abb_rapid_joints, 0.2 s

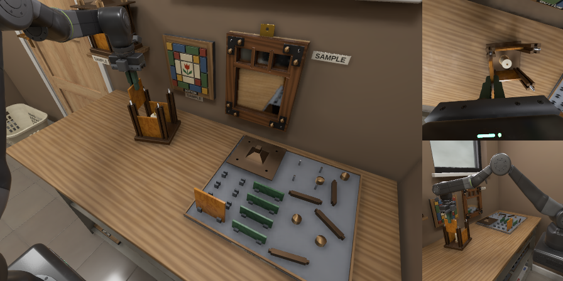R joints -30 58 42 0 79 12, 685 291 216, 1 0 -100, 31 -95 1, 5. Torso joints 521. Base. Camera 186 -351 596, 64 40 -66, 51 -86 -3
MoveAbsJ [-30.5,57.7,42.4,-0.4,79.5,12.2], vmax, fine, tool0;
g_MoveTo 5.3;
Set_torso [521.4];
Set_base [0.0,0.0,0.0];

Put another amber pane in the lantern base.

MoveAbsJ [-30.5,59.5,44.6,-0.4,75.4,12.2], vmax, fine, tool0;
g_MoveTo 0.3;
